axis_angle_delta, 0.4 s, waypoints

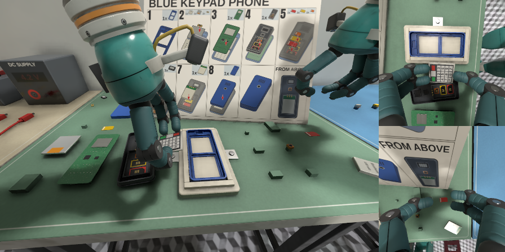R 350 -386 79, 19 -6 -98, -32 -95 0, 30, tips 0 -24 130, 12 23 131, -12 23 131. L 351 -61 45, -7 -25 -97, -95 32 -1, 39, tips 0 28 129, 12 -28 130, -12 -28 130. Base. Head -21 34. Camera 190 -32 189, 77 -29 -56, -36 -93 0

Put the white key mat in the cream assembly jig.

right position: 0.7 4.6 1.0; rotation: 0.57 0.09 -0.82 27.7; gripper: 4.7; thumb: 0.0 -0.8 0.1; index: 0.0 0.9 0.0; middle: 0.0 0.9 0.0
left position: 0.4 0.6 1.1; rotation: -0.83 0.14 0.54 9.6; gripper: 2.4; thumb: 0.0 -0.3 -0.1; index: 0.0 0.2 -0.1; middle: 0.0 0.2 -0.1
